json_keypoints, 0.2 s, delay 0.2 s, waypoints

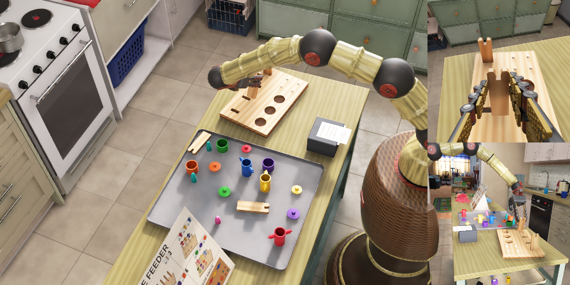R 590 -463 154, -41 -64 -65, -85 53 1, 36. Base. Camera 557 1012 1580, 9 -63 -77, -100 -6 -7
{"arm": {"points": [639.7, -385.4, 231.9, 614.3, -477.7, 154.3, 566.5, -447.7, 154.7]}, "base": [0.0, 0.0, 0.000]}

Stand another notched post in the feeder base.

{"arm": {"points": [649.1, -435.3, 162.8, 608.2, -545.2, 128.6, 568.6, -520.6, 128.4]}, "base": [-0.1, -0.2, 0.000]}
